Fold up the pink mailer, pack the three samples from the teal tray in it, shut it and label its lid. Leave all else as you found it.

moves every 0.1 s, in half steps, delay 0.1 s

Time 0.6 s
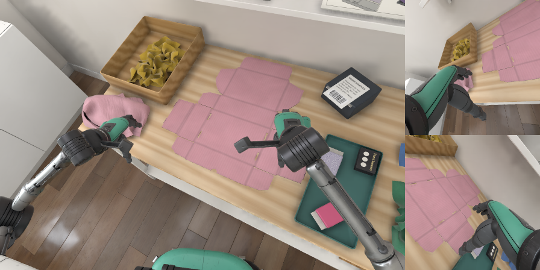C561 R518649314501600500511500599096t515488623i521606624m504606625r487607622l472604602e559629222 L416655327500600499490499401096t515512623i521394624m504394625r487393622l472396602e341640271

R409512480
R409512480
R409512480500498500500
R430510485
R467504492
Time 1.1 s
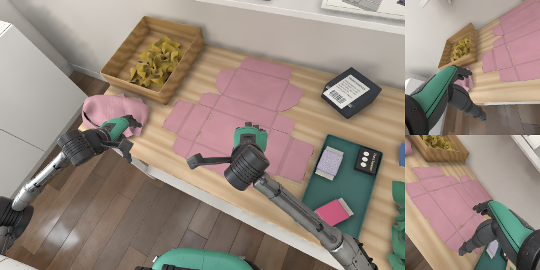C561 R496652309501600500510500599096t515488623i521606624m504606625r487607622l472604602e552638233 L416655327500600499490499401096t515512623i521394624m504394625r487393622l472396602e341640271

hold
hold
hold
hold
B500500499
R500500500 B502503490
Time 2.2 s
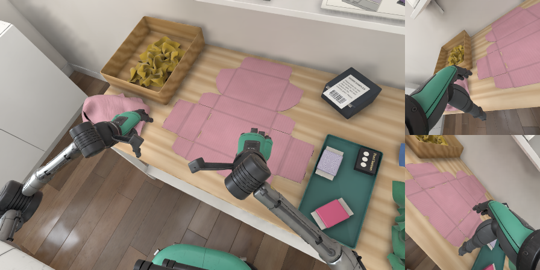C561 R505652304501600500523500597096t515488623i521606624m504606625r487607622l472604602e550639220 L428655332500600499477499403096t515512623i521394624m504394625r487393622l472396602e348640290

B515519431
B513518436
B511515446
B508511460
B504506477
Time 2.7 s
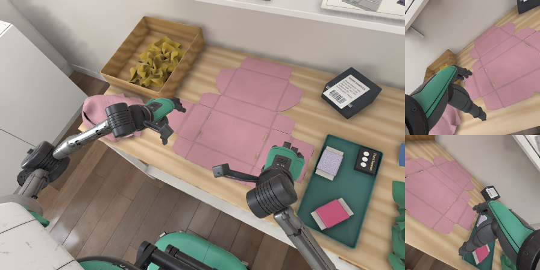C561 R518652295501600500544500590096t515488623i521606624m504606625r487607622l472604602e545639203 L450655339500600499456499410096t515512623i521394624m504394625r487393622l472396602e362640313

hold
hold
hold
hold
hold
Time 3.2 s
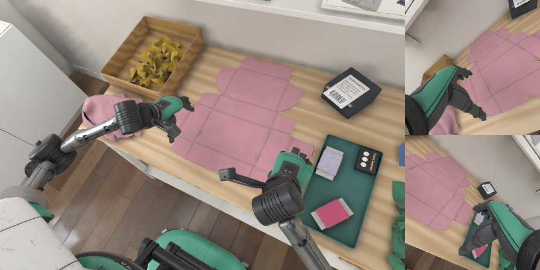C561 R520652293500600500546500589096t515488623i521606624m504606625r487607622l472604602e544639201 L453655338500600499453499412096t515512623i521394624m504394625r487393622l472396602e363640315

R500492500 L500492500e506504495
R500476498e488496501 L500476498e514506482
R500460498502500500500e480488502 L500460498502500500500e521500472
R498456498e476480501 L500456498e521492468
R498466498e478482500 L498466498e521496468
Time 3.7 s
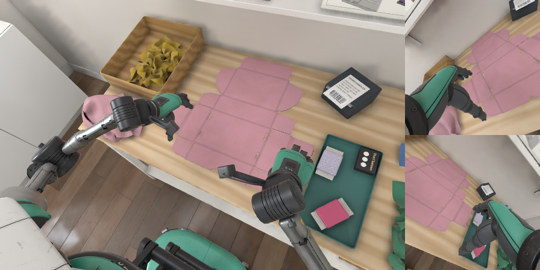C561 R520646293501600500546499589096t515488623i521606624m504606625r487607622l472604602e541636202 L453649339500600500453500411096t515512623i521394624m504394625r487393622l472396602e366640310

R500482502e480498504 Le521510472
R500500502498500500500e487510505 L500500502498500500500
L502504502e509512493
Le508506497
hold
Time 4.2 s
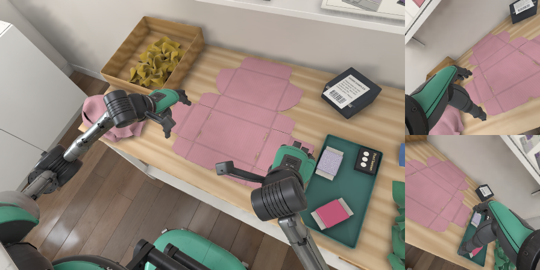C561 R520644293500600500546500589096t515488623i521606624m504606625r487607622l472604602e538636203 L453646339500600499453499412096t515512623i521394624m504394625r487393622l472396602e370642306

hold
R500498500e490514505
Re473536515
Re460550520
R500498500e454552523
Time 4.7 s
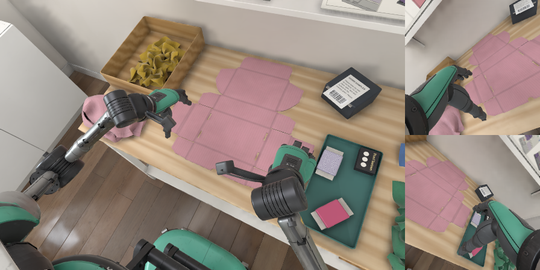C561 R520643293500600500546500589096t515488623i521606624m504606625r487607622l472604602e533642205 L453646338500600499453499412096t515512623i521394624m504394625r487393622l472396602e370642306

Re452548525
Re462536520
hold
hold
hold
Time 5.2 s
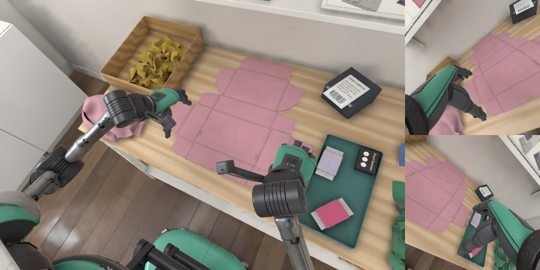C561 R520643293500600500546500589096t515488623i521606624m504606625r487607622l472604602e526649209 L453646339500600499453499411096t515512623i521394624m504394625r487393622l472396602e370642306

hold
Li501500500r500511501l500502501
Li502500500m501500500r500542494l502524507
Lm502500500r502564467l506554496
Li502500500r503552448l507562468
Lr502525453l504539454
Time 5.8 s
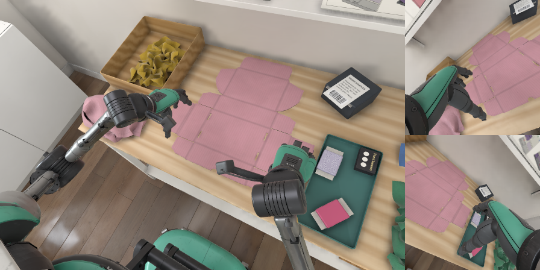C561 R520643293500600500546500589096t515488623i521606624m504606625r487607622l472604602e526649209 L453646339500600499453499411096t515512623i523394624m505394625r488449604l476436606e370642306

hold
Lr500500493l500499483
Lr500499497
Rm500498500 Lr500500498
Ri498500500m500481499r500489501l500498501 Lr500500499l501500499
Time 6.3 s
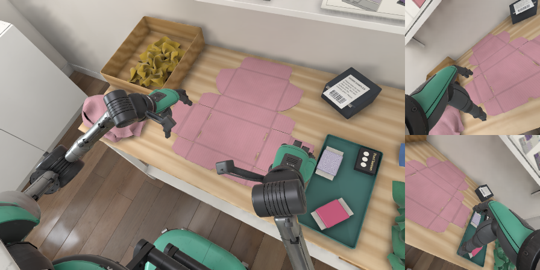C561 R520643293500600500546500589096t515488623i521606624m504606625r487607622l472604602e526649209 L453646339500600499453499411096t515512623i524395624m506394625r490460567l478461561e370642306

Ri496500500m500456485r500458494l502476507 Ll501500499
Ri495500500m502444462r502436467l506446496
Rm502457456r503448447l507438468
Ri498500500m502481468r502476453l504461454
Rl502488462
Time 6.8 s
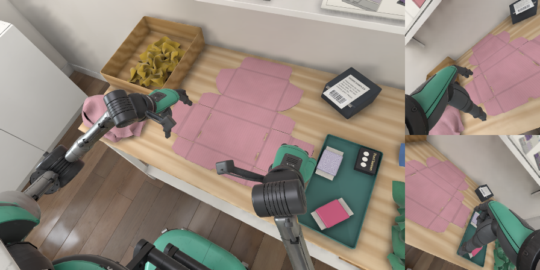C561 R520643293500600500546500589072t515488623i516604624m506545586r490540581l478542588e526649209 L453646339500600499453499411096t515512623i524395624m506394625r490460566l479461560e370642306

Rm500499494r500500493
Ri500499500m500500495r500500497 Li500502501
R509510523504492500500t500503501i500497501l500500498 L505510526502508498500t500498500i500503501m500501500
R523526560508482499500t500509503i500491503m500500497r500500497l500500497 L515528565506522495500t500493502i500506502m500504501r500499499l500500499
R532538587510476499500t499500500i499498501m500500499r500500499l500500499 L520540592509530493500t500498501i500503501m500503500r500499500l500501500
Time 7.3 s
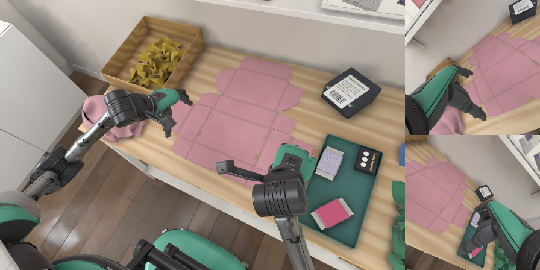C561 R521645296501600501543499590069t515489623i516603624m506544574r490540566l478539560e526649210 L454647342501600500450501413096t515511623i524397625m506394625r490460566l479461560e368642306

R534540595510474499500t500502500i500498500 L521544602509532491500t500493502l500501500
R534540595512472497500t500501500i500499500r500500501 L521544602509534489500t500485503i499505501m500505500r500500498l500500498
R536540595514472496500t500509502i500493501m500500499r500500499l501500499 L523542602511534489500t500498500i500499499m500502499r500501500l500499500
R536540595514472498500t500502500i500502499m500500501r500500501l501500500 L523542602513534489500t500500499i500501499m500505500
R536540595514472498500t500510502i500497501m500500499r500500499l500500499 L523542602511532489500i500501499m500504500r500500501
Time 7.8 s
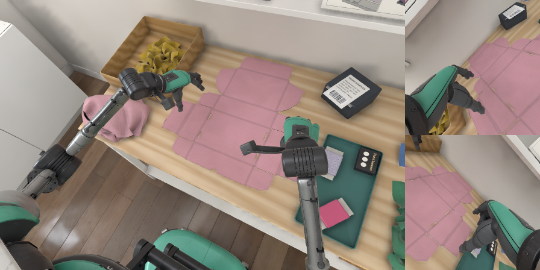C561 R530655320501600509520491598056t515496625i515592627m506543573r490540565l479539559e525648219 L460659368509599506427511432085t515500626i523401626m506400625r490460565l478461559e370640308

R536542595514474498500t500499499i500508498m500500501r500500501l500500501 L521546602511532489500t500501499i500504500m500505500
R538542594514474496500t500501499i500505498 L523546600511532489500t500498500i500502500m500502500
R536542593514472496500t500499499 L517548579509526491500t500485501i500507501m500507500r500500498l501500498
R534542589514472498500t500501499i500498499 L511548547508516495500t500498500i500502500m500503500r500500501l501501500
R527544567512480499500t500503500i500496500 L504552522t500498499i500503499m500505500r500500501
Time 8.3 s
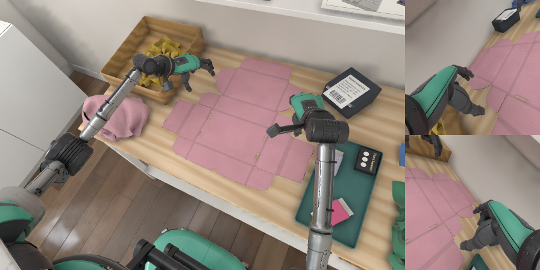C561 R539667345498598519495481598056t515499625i515597626m506543574r490540566l479539560e522640235 L466671391519598509413521454074t515496625i523407626m506407625r490460565l479460559e384634312

R514546539t500503500i500495500 L503554508t500501499i500502499r500500501
R506548517504498498500t500504499i500495499 L500554500i500503500
R503552506t500507500i500496500 L500550498t500493501i500504501m500505500r500500499l500500499
R502550502t500515500i500487500m500500497r500501498l500500498 L500534500t500499500i500501500m500501500r500499500l500499500
R500548500t497500499i499500499m501500500r500501500l501500500 L500516500t500501500
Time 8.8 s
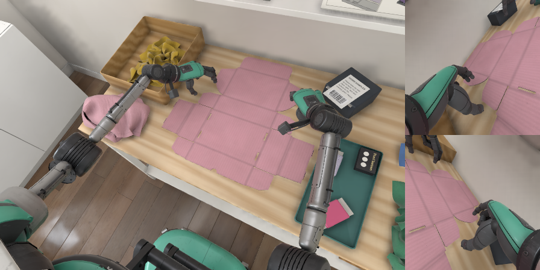C561 R542680352497597522488478597046t515505624i516589625m506543574r490540566l479539560e519638241 L466685393519598510413522456067t515494625i523411626m506412625r490460566l479461559e388636310

R498534500m500500501 Ll500500501
R500516498t499493499r500500501l500500501
Rt501497500
Rt502499500 Lr500501500
hold
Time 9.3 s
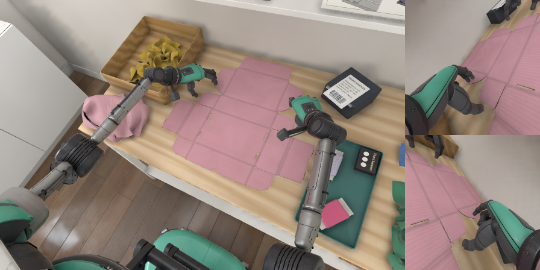C561 R542686352497597522488477597047t515505623i515590624m506543575r490541566l478539560e518639241 L466686393519598510413522456070t515496625i523410625m506411625r490460566l479461560e388636310

hold
L500498500
hold
L502498500
R502498500
hold
R500498500
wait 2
R500502498 L500500500
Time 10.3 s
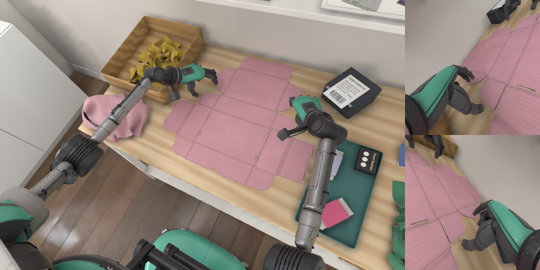C561 R543685352497597522488477597047t515504623i515590624m506543575r490541566l478539560e518639241 L466686393519598510413522456070t515496625i523410625m506411625r490460566l479461560e389635310

L500502500
R498502498 L500502496
R487502495 L503502488
R479504488 L502504478
R475504475 L492504465
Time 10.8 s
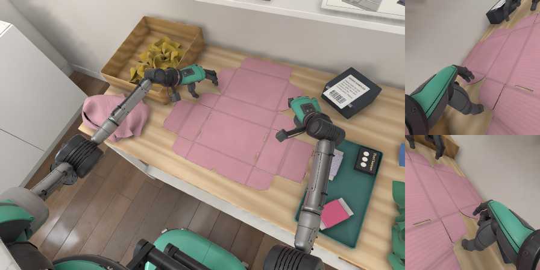C561 R540686351498597522488477597047t515504623i515590624m506543575r490541566l478539560e517641239 L467686391519598510413522456070t515496625i523410625m506411625r490460566l479461560e387637309

R474502463 L481502458
R473502455 L475502454
R475502454 L475502454
R475504454 L475504454
R475504456 L477504456
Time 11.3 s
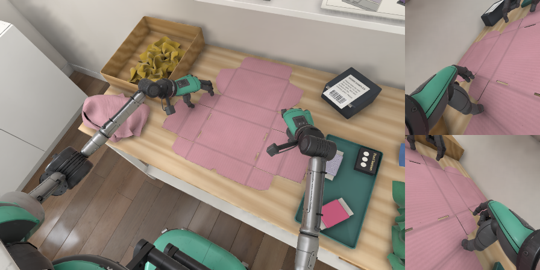C561 R534687340498597523488477597047t515504623i515590624m506543575r490541566l478539560e518650226 L461687379519598511413522456070t515496625i523410625m506411625r490460566l479461560e373645304

R475504456 L475502456
R475504456 L475502454
R475504454 L475502454
R475504456 L477504456
R480504464t499500500 L480504464
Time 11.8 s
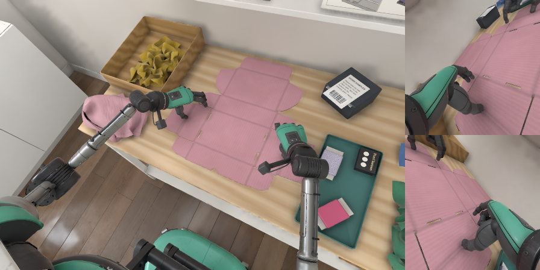C561 R528688329498597523488477597046t515505623i515590624m506543575r490541566l478539560e518655213 L455687368519598511413522456069t515495625i523410625m506411625r490460566l479461560e362648298

R485504475 L485504473
R493504487t500498500 L493504487
hold
Lt501503499
R500504500500500502500t501496500 L500504500
Rt501495500 Lt501504499
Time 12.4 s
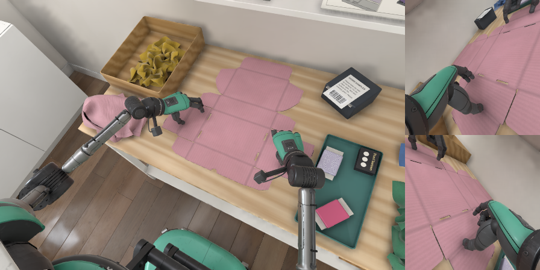C561 R526688326498597523488477597045t513507623i515590624m506543575r490541566l478539560e518656210 L453687364519598510413522456068t515494624i523410625m506411625r490460566l479461560e358649296

Rt502495500
R500498504 L500498502
R508478515t502495500 L505478513t500504500
R519462530t501496500 L515460531500500498500t500503501
R538468552500500500500t501500500 L528466557t500499501
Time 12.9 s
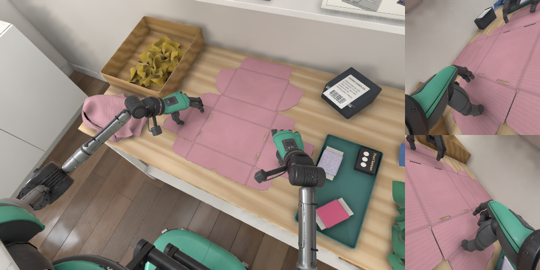C561 R527685327497597523488477597049t515502623i515590624m506543575r490541566l478539560e519654213 L453685366519598510413522456072t515498624i523410625m506411625r490460566l479461560e360647298

R550486571t500502500 L534488575
R557496580 L540498586t500497500
R557500578t500502500 L537500584
R549504565 L530506571502500498500
R535512548 L522514550
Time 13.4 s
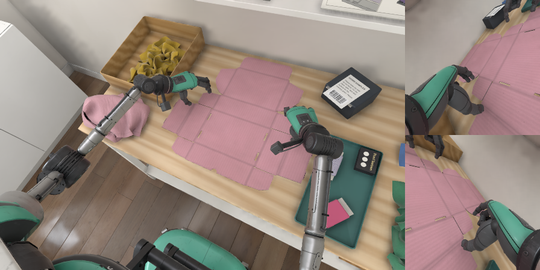C561 R539683345496598522488478597047t515504623i515590624m506543575r490541566l478539560e520643235 L462682385520598509413522456070t515496624i523410625m506411625r490460566l479461560e380640308

R519524526 L511526527
R507530509 L505530510
R500522500 L500520502
L500506500
R500500500
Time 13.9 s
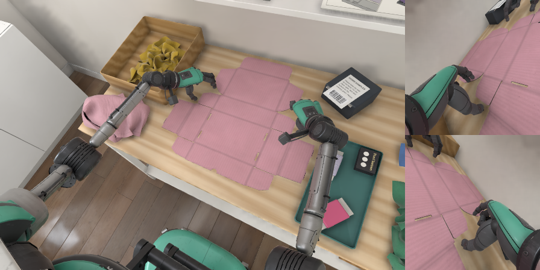C561 R543688350497597522488478597047t515504623i515590624m506543575r490541566l478539560e518641240 L465688391521597510413523456070t515496624i523410625m506411625r490460566l479461560e386638309

hold
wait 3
R500502498 L500502500
R500504498
R500504500 L500504500
Lt499500500
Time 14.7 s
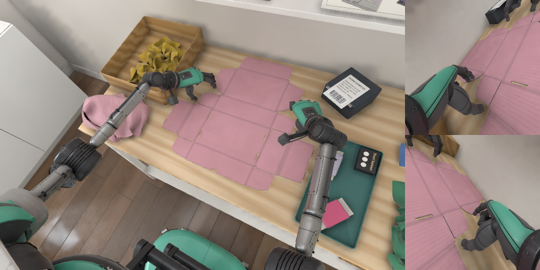C561 R543689350497597522488477597047t515504623i515590624m506543575r490541566l478539560e518641240 L465688391521597510413523456070t515496624i523410625m506411625r490460566l479461560e386638309

R498502500t497500500 L500502498
R489504495 L503502488t499501500
R479504488t497500500 L502502478
R473504475 L492502465
R472504461 L481504458
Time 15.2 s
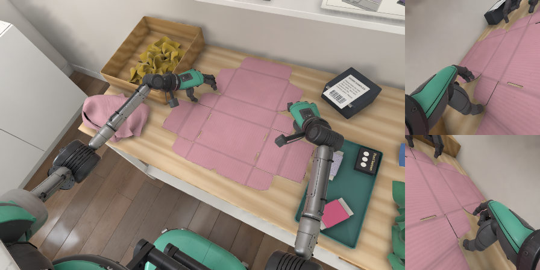C561 R539689348497597522488478597046t511506623i515590624m506543575r490541566l478539560e518644236 L464688387520597510413523456069t514495624i523410625m506411625r490460566l479461560e382641307

R473502455t502498500 L477504454
R473502453 L475502454t502502500
R475504454 L475502454
R475504454t502498500 L475504454t503503500
R473504455t503497500 L475504454
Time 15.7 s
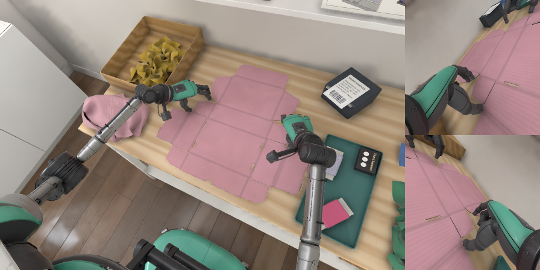C561 R533688337498597523488477597046t512506623i515590624m506543575r490541566l478539560e519652222 L458688375520597511413523456069t514495624i523410625m506411625r490460566l479461560e369647301

R473504453 L473504453
R473504453t503497500 L473504453
R475504456 L475504456t502504500
R478504464 L480504464
R485504471t501497500 L485504473
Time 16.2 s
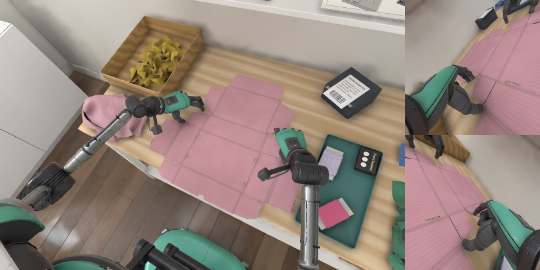C561 R527688326498597523488477597046t514505623i515590624m506543575r490541566l478539560e518655210 L452688364521597510413523456069t515495624i523410625m506411625r490460566l479461560e358649295

R490504485t500497500 L490504485
hold
Rt499497500 L500504498
hold
R498498498t498497500 L500496498
R496472498t498497500 L499472494t502504500
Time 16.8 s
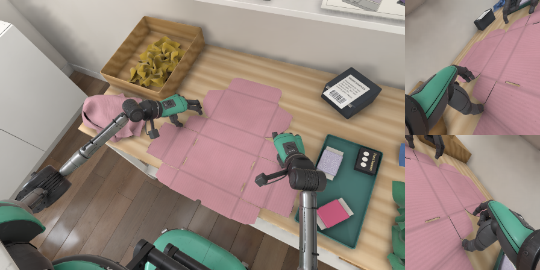C561 R526688324497597522488478597047t513504623i515590624m506543575r490541566l478539560e518656208 L451688362520597510413523456070t515496624i523410625m506411625r490460566l479461560e356649294

R490450499498494500500t499497501i500500501 L502448484502500498500t501502500i500501500
R470454501494482501500t502500501 L505450449505498493500t499498500
R452478501488470501500t503501501i500501501 L505472413507494487500t498496500m501500500
R440492503486466502500 L505488395508492485500t499496500i500503500m500502500r500500499l500500499
R438494503486464502500t502500500i501502500 L508490392510492483500t500492500i500505500m500505499r500500497l500500498
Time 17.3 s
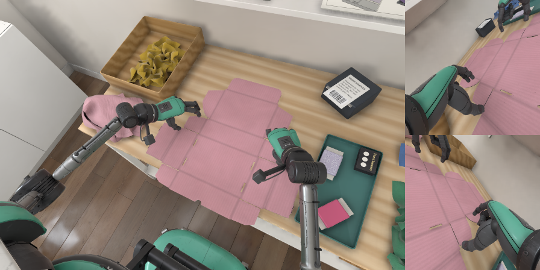C561 R519681324494599516474483595050t514502624i515590625m506543575r490541566l478539560e521653213 L452679350526596514416530454070t515496624i523411625m506411625r490460566l479461560e348651286

R438496503486464502500 L510490390510494483500t500498500i500502500m500501500r500499500l500500499
R438496505486464502500t500499500 L510490390508494485500r500500501
R438498505486464502500t500499500i500501500 L508492390508494485500i500498500l500500501
R438498503486464502500t500498500i500501500 L508490390510492485500
R438496503486464502500 L508490390510492485500e501520365
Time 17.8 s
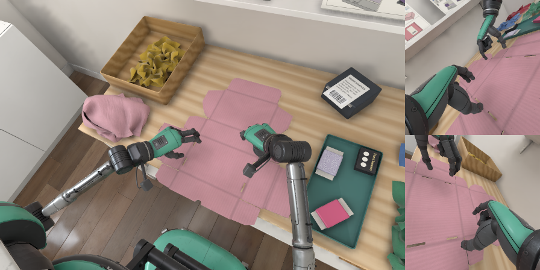C561 R502680324490600501445494583052t515501624i515592625m506543575r490541566l478539560e520649225 L455676322538589525425545453065t515493624i523413625m506413625r490460566l478461559e343659260

R436496505486464502500i500501500 L508490390508494485500i500501500m500501500e507508358
R438498505486466502500t500499500i500502500 L508492392508494485500i500501500e508492352
R442500502486468502500t500501500i500499500 L507496397508494485500t500498500i500502500m500503500e508474354
R462506502490478501500 L500506411509494487500t500495500i500503500r500500499l501500500e504462375
R480514500496488500500t500504500i500496499 L494520430t500497500r500499500e500458403
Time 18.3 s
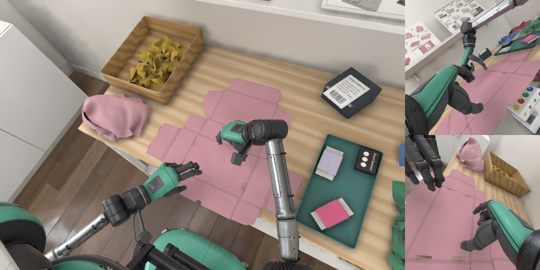C561 R486680325491599486423502563053t515500624i515593625m506543575r490541566l478539560e515645238 L457673295548581535435559452063t515493624i523414625m506414625r490460566l478461559e344655223

R494522501t500505501i500495501m500500499 L490536449502500498500t500495500i500503500m500503500e495464434
R498524500500500500500t500510501i500490501m500500497r500500498l501500498 L488540463t500485499i500508500m500508499r500499498l500500498e493470456
R498538500t500502499i500499500m500500499r500499500l501500500 L490528481t500496500i500502500m500502500r499500500l500499500e494484479
R498540500t499499498i499502498m500500501r500500501 L495510494t500503500i500499500l500500501e497494494
R500528500l500500501 Lr500501501l500500501e498500502
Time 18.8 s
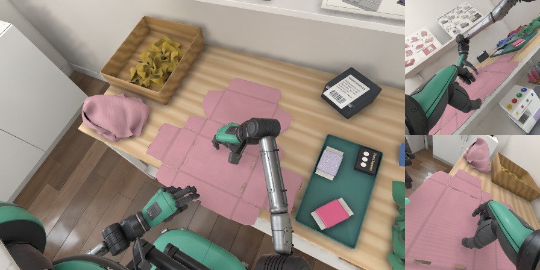C561 R485687325491598484421503561042t515508624i515586625m506543573r490540565l479539559e513647238 L454680285549579537436561453047t515482624i523420625m506420625r490459565l479461559e344649213

Ri500502499
Rt500499500
Rt501499500
R500500500
R500506500
R500512500
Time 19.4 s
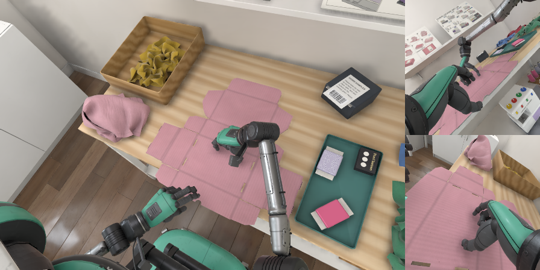C561 R485689325491598484421503561047t515504623i515589624m506543574r490540566l479539560e512647237 L454680285549579536436561453056t515489624i523418625m506418625r490460566l479461559e344649213

R500514500
R500518500
R500522500t499500500i499501500
R502526498i499502500
hold
